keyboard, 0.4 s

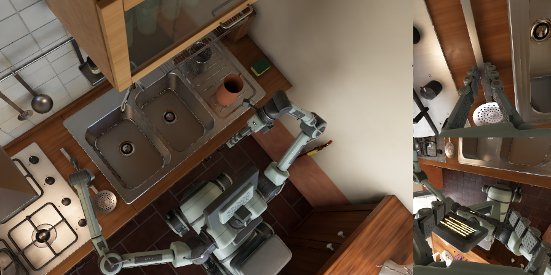R 322 1136 294, -37 88 -31, 71 48 52, 116. L -281 1519 173, -7 99 9, 76 0 66, 13. Camera 1548, 17 95 25, 98 -18 0

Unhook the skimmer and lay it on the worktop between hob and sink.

L> f8 x13
